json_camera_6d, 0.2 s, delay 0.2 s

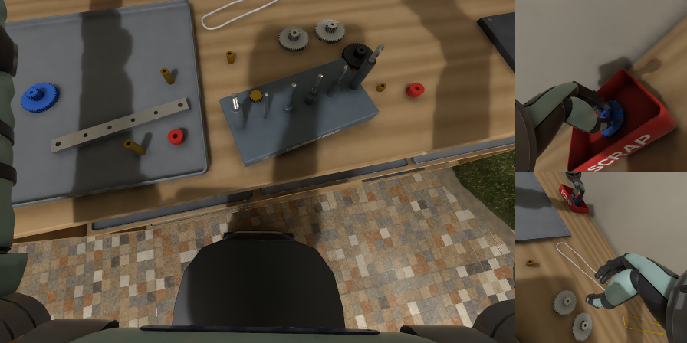R 66 -309 210, 0 26 96, -47 -85 23, 30, tips 12 18 105, 20 61 105, 5 60 105. L -397 -491 393, -5 10 99, 31 95 -8, 12, tips 12 -27 104, 21 -50 106, 5 -52 105. Base. Head 1 48. Camera 273, -1 -27 -96
{"right": {"position": [0.066, -0.309, 0.210], "rotation": [-0.882, 0.456, -0.122, -0.472, -0.850, 0.234], "gripper": 0.030, "thumb": [0.012, 0.018, 0.105], "index": [0.020, 0.061, 0.105], "middle": [0.005, 0.060, 0.105]}, "left": {"position": [-0.397, -0.491, 0.393], "rotation": [0.949, -0.305, 0.079, 0.311, 0.947, -0.082], "gripper": 0.012, "thumb": [0.012, -0.027, 0.104], "index": [0.021, -0.050, 0.106], "middle": [0.005, -0.052, 0.105]}, "base": [0.000, 0.000, 0.000], "head": [0.013, 0.837]}

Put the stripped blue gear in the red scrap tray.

{"right": {"position": [0.066, -0.309, 0.210], "rotation": [-0.882, 0.456, -0.121, -0.472, -0.850, 0.234], "gripper": 0.030, "thumb": [0.012, 0.017, 0.104], "index": [0.020, 0.062, 0.105], "middle": [0.005, 0.061, 0.105]}, "left": {"position": [-0.396, -0.492, 0.392], "rotation": [0.949, -0.305, 0.080, 0.311, 0.947, -0.082], "gripper": 0.017, "thumb": [0.012, -0.023, 0.105], "index": [0.021, -0.053, 0.106], "middle": [0.005, -0.055, 0.105]}, "base": [0.000, 0.000, 0.000], "head": [0.014, 0.837]}
